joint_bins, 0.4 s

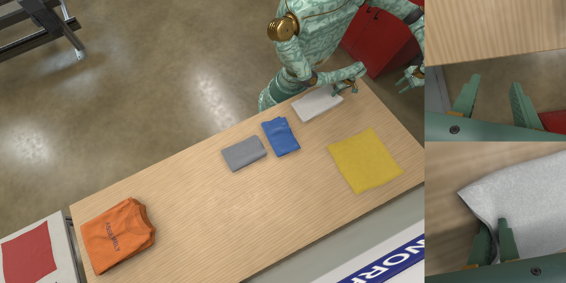R joints 42 -14 -84 68 79 -128 127, 297 82 817, 1 -28 -96, -1 -96 28, 11. L joints 54 51 -55 86 110 -107 -50, 477 328 942, -6 -16 -99, -94 35 0, 41. Torso joints 409. Base. Camera 741 -858 2189, -36 8 -93, 44 89 -9

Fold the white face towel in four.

128 127 128 126 130 125 129 24 128 128 128 128 128 128 128 95 128 128 128 128
